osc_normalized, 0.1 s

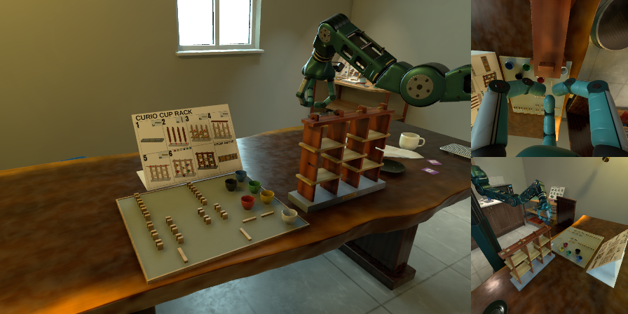R 592 -391 362, 7 -4 -100, -22 97 -5, 12, tips 0 -16 135, 12 7 135, -12 7 135. Base. Camera 643 608 605, 17 -90 -39, -98 -19 2

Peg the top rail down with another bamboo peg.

[0.049, 0.107, -0.094, 0.005, 0.002, 0.007, 0.77, 0.000, 0.000, 0.000, 0.000, 0.000, 0.000, 0.000, 0.000, 0.000, 0.000, 0.000, 0.000]
